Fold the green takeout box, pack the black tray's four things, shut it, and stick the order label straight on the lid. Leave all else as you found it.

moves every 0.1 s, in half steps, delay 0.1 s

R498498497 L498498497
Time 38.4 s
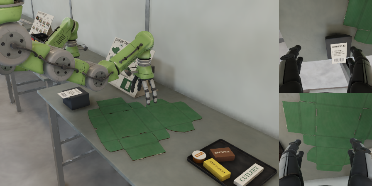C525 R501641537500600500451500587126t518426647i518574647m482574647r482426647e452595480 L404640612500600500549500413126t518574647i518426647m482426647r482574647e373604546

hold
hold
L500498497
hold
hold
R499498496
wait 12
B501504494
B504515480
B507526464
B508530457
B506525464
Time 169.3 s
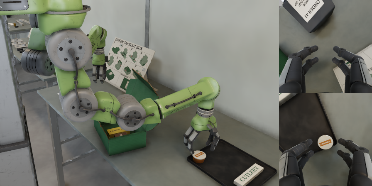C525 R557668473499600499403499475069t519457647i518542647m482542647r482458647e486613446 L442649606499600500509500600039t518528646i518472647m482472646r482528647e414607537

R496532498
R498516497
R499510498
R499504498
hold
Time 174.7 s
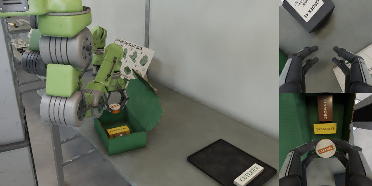C525 R467652530501600499408500462032t519476646i518524646m482525646r482476646e452610456 L442649606499600500510500600039t518528646i518472647m482472646r482528647e414608537

R491500509
hold
hold
hold
R499528498
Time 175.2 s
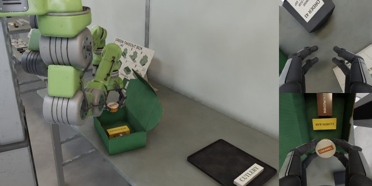C525 R466653532500600500408500461032t519476646i518524646m482525646r482476646e452610459 L442649606499600500510500600039t518528646i518472647m482472646r482528647e414608537

R499558498
R499572498
R499568498
R499562496
R500550497
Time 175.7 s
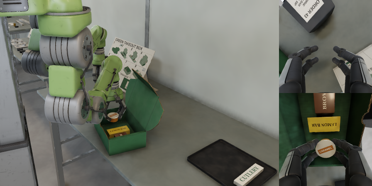C525 R466668532500600499408500461032t519476646i518524646m482525646r482476646e452617458 L442649606499600500509500600039t518528646i518472647m482472646r482528647e414608537

R500540497
R499528498
R498514497
hold
hold
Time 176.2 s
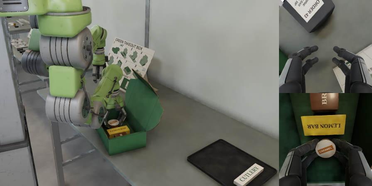C525 R466676532500600500408500461032t519476646i518524646m482525646r482476646e451621457 L442649606499600500510500600039t518528646i518472647m482472646r482528647e414608537

hold
Rt500504499i500495499m500494498r500505499
Rt500501500i500498500m500498500r500502500
Rt500499500i500501500m500501500r500499500
Rt500499500i500501500m500501500r500499500
Rt500498500i500502500m500502500r500498500
Rt500498500i500502500m500502500r500498500
Rt500494500i500506500m500506500r500494500
Rt500492500i500508500m500507500r500492500
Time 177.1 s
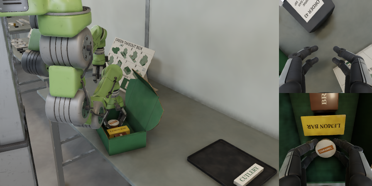C525 R466676532500600500408500461037t519473646i518527646m482528647r482473646e451621457 L442649606499600500510500600039t518528646i518472647m482472646r482528647e414608537

hold
hold
R499500498
hold
R499490498
R500444497
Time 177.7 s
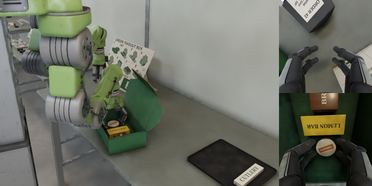C525 R466676532500600500408500461053t519466646i518535646m482534647r482466646e451621457 L442649606499600500510500600039t518528646i518472647m482472646r482528647e414608537

R501398494
R510388476500504500500
R520404449500512500500
R536442416499520498500
R549476389499524498500
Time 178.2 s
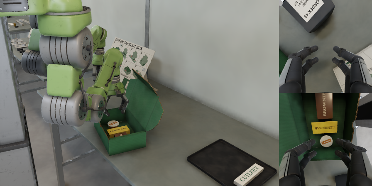C525 R468655528500600501406501465053t519466646i518535646m482534647r482466646e452614454 L442649606500600500510500600039t518528646i518472647m482472646r482528647e414608537

R554496376499526498500e485488406 Le500502500
R554498376499528498500
R555498377498528497500
R555500377498528497500
R558498381498530497500
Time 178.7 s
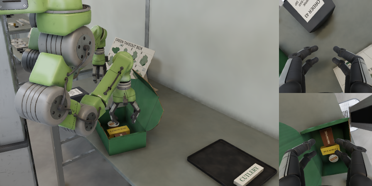C525 R482652498502600502401502488053t519466646i518535646m482534647r482465646e447612432 L442649606499600500509500600039t518528646i518472647m482472646r482528647e414608537

R566500385498530497500
R586502403498530497500
R603504424498532497500
R620506454499530496500
R629508475500528497500
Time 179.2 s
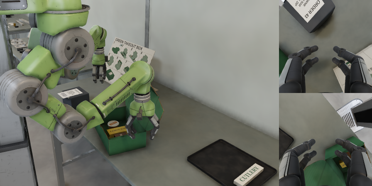C525 R503652472504600501401504515053t519466646i518535646m482534647r482465646e442611427 L441649606500600500509500600039t518528646i518472647m482472646r482528647e414608537

R633506484500528497500
R632506482499530496500
R629506478501530494500
R630508472501528494500
R628508466501528494500
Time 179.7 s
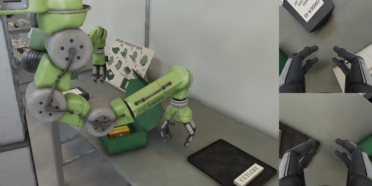C525 R537654467505600501408505540053t519466646i518535646m482534647r482465646e465612438 L442649606499600500510500600039t518528646i518472647m482472646r482528647e414608537

R626508460502528496500
R625510458504528495500
R626510457504528495500
R625508455503528493500
R624506457503528493500
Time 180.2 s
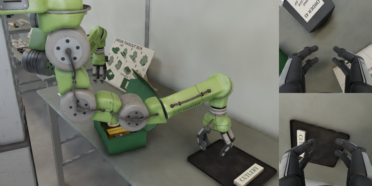C525 R570657458507600501421505561053t519466646i518535646m482534647r482465646e492608440 L442649606500600500509500600039t518528646i518472647m482472646r482528647e414608537

R616508460502528496500
R603506466502524496500
R570502475501516494500
R534500486501508494500
R510500493
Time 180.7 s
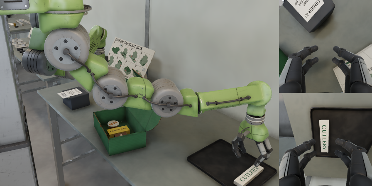C525 R598659449509600500436505577053t519466646i518535646m482534647r482465646e515594439 L442649606499600500509500600039t518528646i518472647m482472646r482528647e414608537

R502496499500502497500
R497498500
hold
R499506498t499502500i500498500m500498500r500502500
R500534500500500497500t499503500i500495500m500495500r500505500
